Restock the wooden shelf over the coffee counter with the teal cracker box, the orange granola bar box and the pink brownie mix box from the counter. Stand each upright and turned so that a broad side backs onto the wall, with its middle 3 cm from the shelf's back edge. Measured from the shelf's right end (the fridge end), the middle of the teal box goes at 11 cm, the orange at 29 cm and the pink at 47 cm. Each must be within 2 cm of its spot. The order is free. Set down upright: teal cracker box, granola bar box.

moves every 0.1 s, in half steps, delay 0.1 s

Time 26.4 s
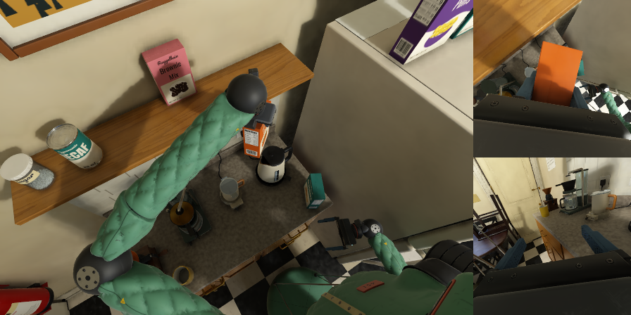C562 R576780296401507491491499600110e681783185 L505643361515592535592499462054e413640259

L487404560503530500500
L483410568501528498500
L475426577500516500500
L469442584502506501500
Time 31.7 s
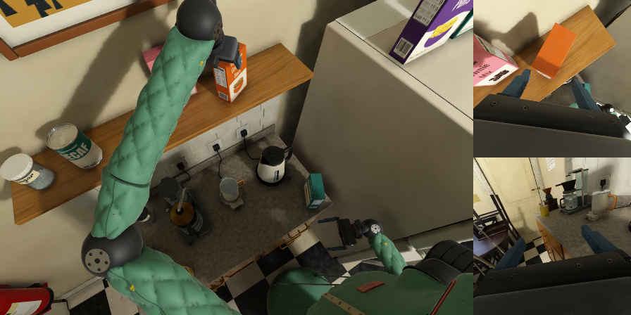C562 R576780296401507491491499600110e681783185 L482616389508584553597506475083e421629264

L531540477517468499500
L531544480516468500500
L533550484514466499500
L535554488515466498500
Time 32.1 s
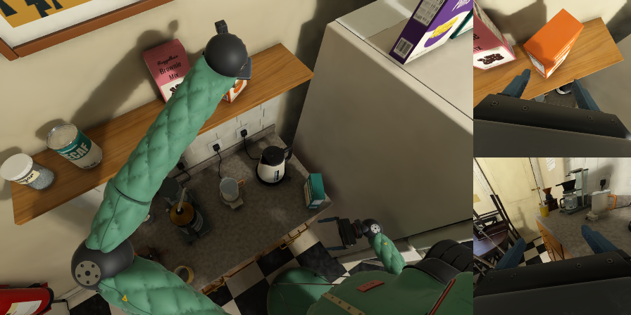C562 R576780296401507491491499600110e681783185 L488626385494577563600507500083e418631260

L536556492517468499500
L537560498516468500500
L534562503514468499500
L529562509514468499500e518510534
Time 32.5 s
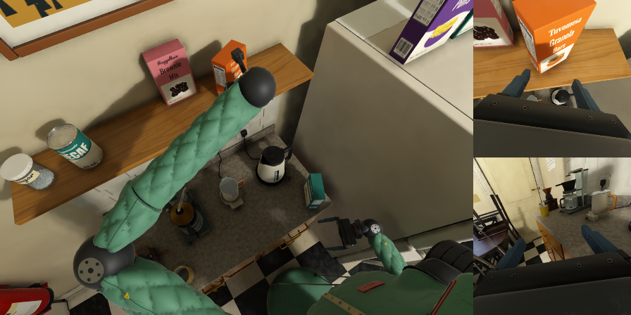C562 R576780296401507491491499600110e681783185 L494637384481570568597505522083e418632262

L521556513513472501500e518508531
L512550516513476501500e519514536
L498540520510480501500
L495528517507486501500
